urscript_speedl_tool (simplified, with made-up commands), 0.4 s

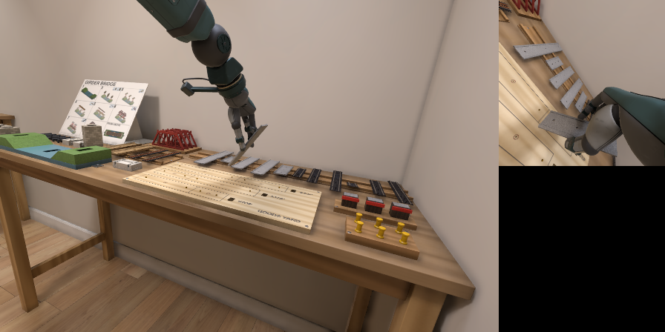R 4 103 576, 25 96 -9, 40 -2 91, 26, tips 15 16 125, 15 69 126, 6 45 65. Base. Camera 226, 2 27 96, 100 -8 0

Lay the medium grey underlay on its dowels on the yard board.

speedl(in_tool([-0.006, 0.018, 0.011, 0.01, -0.02, -0.05]), a=5)
rq_move(228)
set_thumb([0.000, 0.000, 0.000])
set_index([0.000, 0.000, 0.000])
set_middle([0.000, 0.000, 0.000])
set_base([0.000, 0.000, 0.000])
